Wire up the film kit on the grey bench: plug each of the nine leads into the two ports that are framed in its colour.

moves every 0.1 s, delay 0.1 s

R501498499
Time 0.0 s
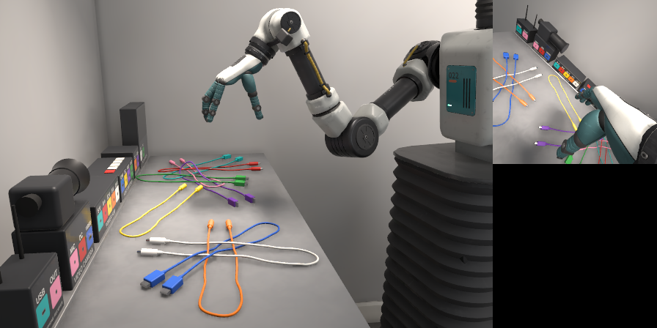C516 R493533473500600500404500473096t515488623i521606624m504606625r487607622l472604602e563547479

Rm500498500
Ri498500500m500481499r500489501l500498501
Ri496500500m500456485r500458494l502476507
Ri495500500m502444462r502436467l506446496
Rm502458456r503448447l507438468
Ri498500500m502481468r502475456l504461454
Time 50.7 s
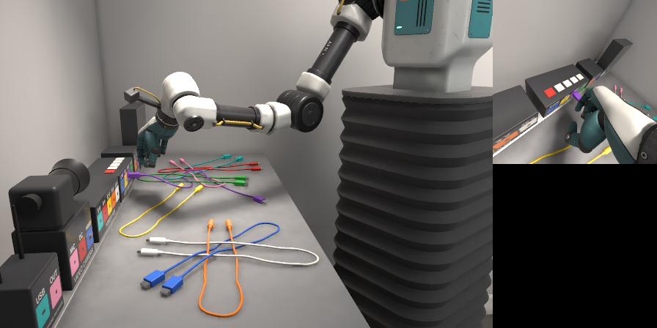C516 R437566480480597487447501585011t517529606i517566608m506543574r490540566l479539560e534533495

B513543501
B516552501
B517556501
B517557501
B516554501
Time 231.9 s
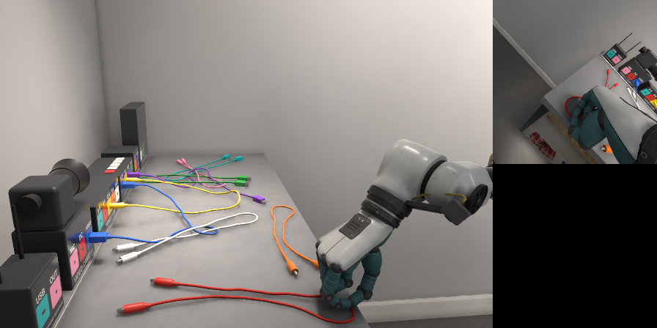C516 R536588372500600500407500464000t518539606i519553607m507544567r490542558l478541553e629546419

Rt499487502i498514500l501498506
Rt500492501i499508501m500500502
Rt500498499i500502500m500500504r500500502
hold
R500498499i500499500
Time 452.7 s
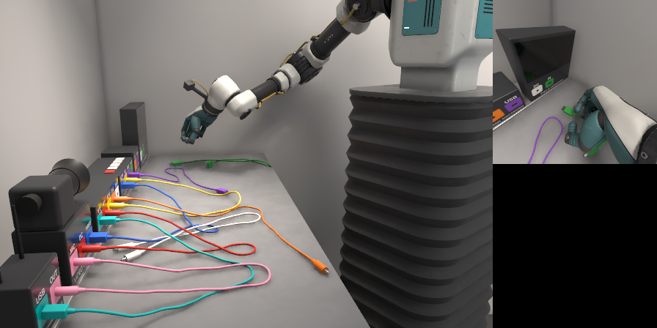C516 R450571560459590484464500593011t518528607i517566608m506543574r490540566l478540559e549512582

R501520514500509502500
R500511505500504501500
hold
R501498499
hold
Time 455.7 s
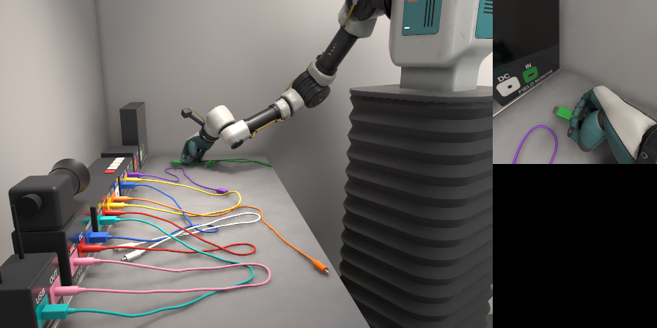C516 R446589566456588485467500594000t518537606i519552608m507543568r490540560l479540554e552525570

R500488499m500500497r500501497l500501498
R500482499
R501479499
R500478500m500501498r500501499l500501499
R500483500
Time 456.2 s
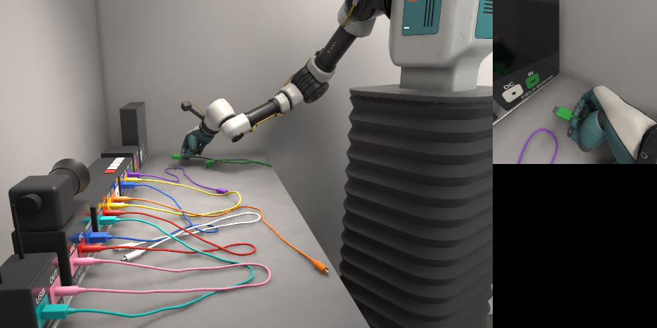C516 R446582566455588485467500594000t518536606i519552608m507543564r490541557l479541552e550520576

R500489499
R501495499m500501499r499501499l500501499
hold
hold
hold
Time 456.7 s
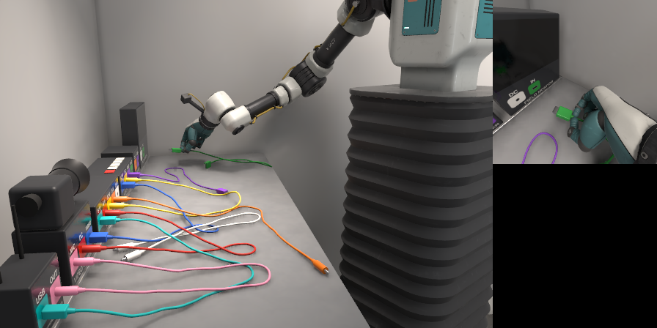C516 R446578566456588485467500594000t518536606i519552608m507545562r490542556l478542551e550517577

hold
hold
R500497499
hold
hold
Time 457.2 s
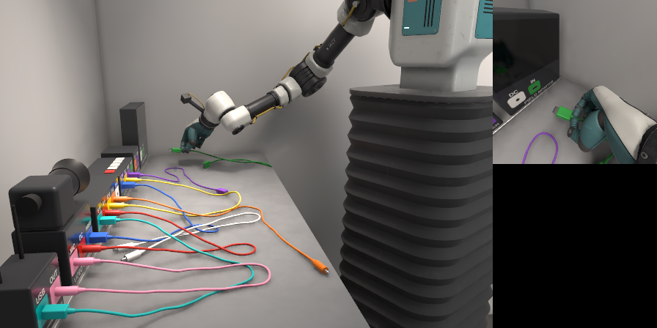C516 R446578566455588485467500594000t518536606i519552608m507545562r490542556l478542551e550517577

hold
hold
hold
hold
hold
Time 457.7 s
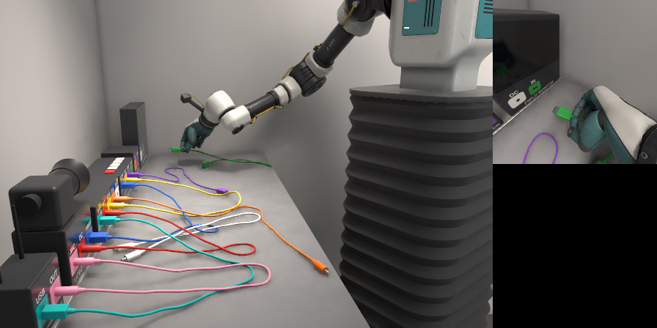C516 R446578566456588485467500594000t518536606i519552608m507545562r490542556l478542551e550517577

hold
hold
hold
hold
R496491499500502499500
R490482500501505498500
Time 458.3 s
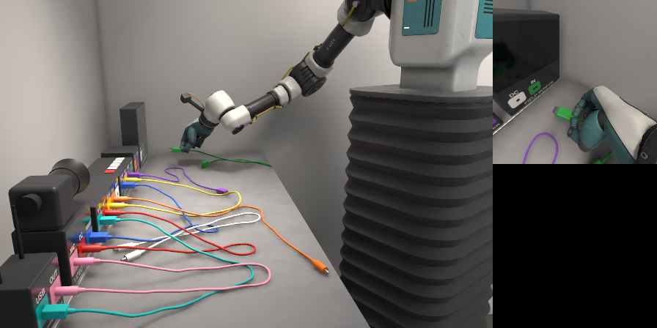C516 R446578566456588485467500595000t518536606i519552608m507545562r490542556l478542551e549517577

R482477501501508496500t501507496r500501500
R478480501501510495500t501507497
R477493500501511495500
R479508500501510495500
R481517499500508496500t501507496
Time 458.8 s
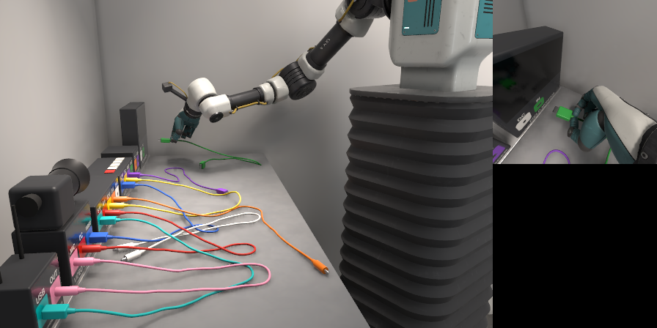C516 R435571567461592493483501599000t518536606i519552608m507545562r490543556l478542551e537522562

R482519499500506497500t501509495i502491494
R485514499501504499500t501510495i502490494
R490507498501502500500t501512494i502489493
R496502499t501511495i502490494
Rt501507497i501493496r500501499
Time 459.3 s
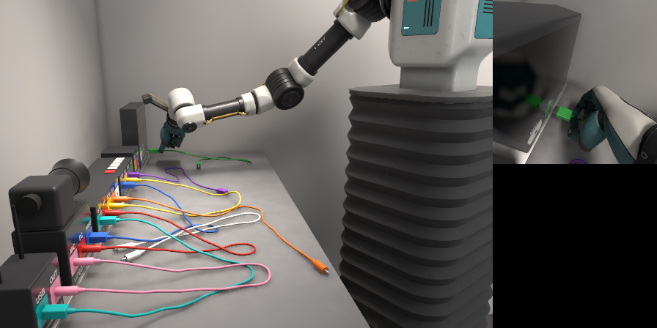C516 R427579566464593496491501600000t518537606i520552608m507545562r490543556l478542551e528523546

hold
R501498500
hold
hold
hold
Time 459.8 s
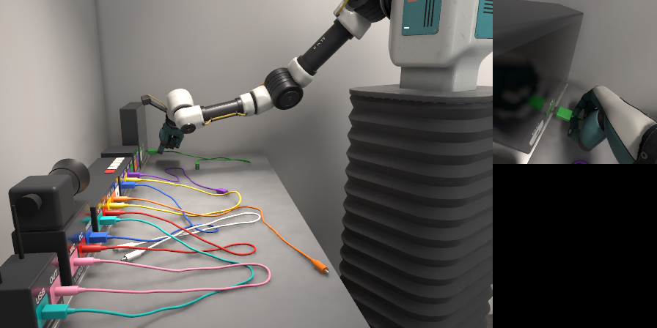C516 R427579567464593496491501600000t517537607i519552608m507545562r490543555l478542551e528523546

hold
R502498500
R503497500
hold
hold
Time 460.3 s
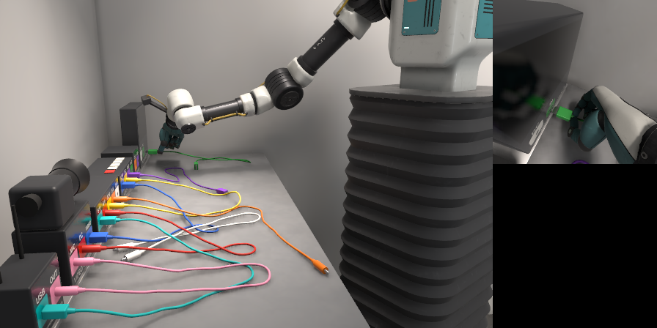C516 R427579567464593496491501600000t517537607i519552608m507545562r490543555l478542551e528524547

hold
hold
hold
hold
hold
